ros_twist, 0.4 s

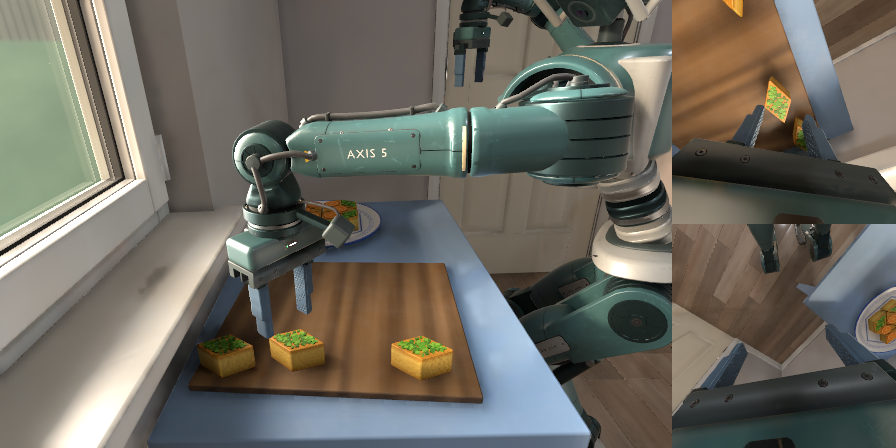R 337 -105 1068, 0 0 -100, 0 100 0, 110. L 221 682 853, 1 1 -100, 5 100 1, 54. Base. Camera -118 964 1163, 60 -69 -40, -77 -64 -5

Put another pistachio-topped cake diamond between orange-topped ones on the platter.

right_twist: {linear: {x: 0.000, y: 0.000, z: 0.000}, angular: {x: 0.00, y: 0.00, z: 0.00}}
right_gripper: {position: 0.110}
left_twist: {linear: {x: -0.012, y: -0.025, z: -0.028}, angular: {x: -0.01, y: 0.01, z: -0.02}}
left_gripper: {position: 0.054}
cmd_vel: {linear: {x: 0.000, y: 0.000}, angular: {z: 0.000}}
